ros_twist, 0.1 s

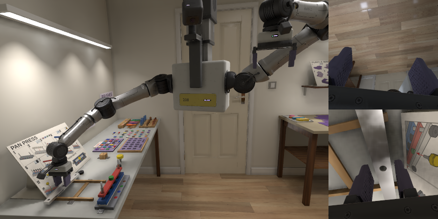R 565 -556 825, 0 1 -100, 34 -94 0, 37. L 342 336 1347, 0 0 -100, 0 -100 0, 94. Base. Camera 1069 288 1333, -88 -44 -19, -44 90 -5

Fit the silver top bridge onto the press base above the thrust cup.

right_twist: {linear: {x: 0.002, y: 0.002, z: -0.061}, angular: {x: 0.00, y: 0.00, z: 0.00}}
right_gripper: {position: 0.037}
left_twist: {linear: {x: 0.000, y: 0.000, z: 0.000}, angular: {x: 0.00, y: 0.00, z: 0.00}}
left_gripper: {position: 0.094}
cmd_vel: {linear: {x: 0.000, y: 0.000}, angular: {z: 0.00}}
